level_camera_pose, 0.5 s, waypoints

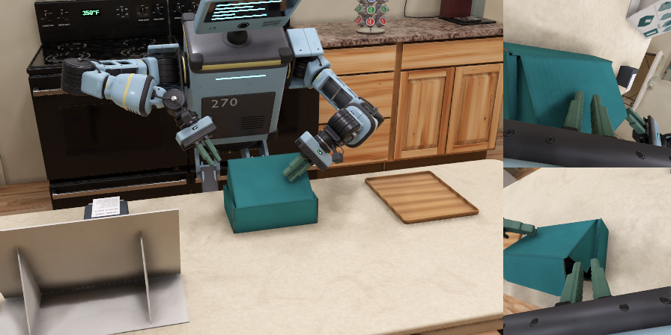R -126 645 1518, 54 72 -44, -81 31 -49, 13. L 92 675 1471, -74 65 -17, -63 -76 -13, 13. Base. Camera 1559, -1 40 91, 100 3 0
R468661629554572456419531451013 L523669618426565483437424487013 B500500500

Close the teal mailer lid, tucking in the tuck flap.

R482657639538591482409533476013 L523670618426565483436424487014
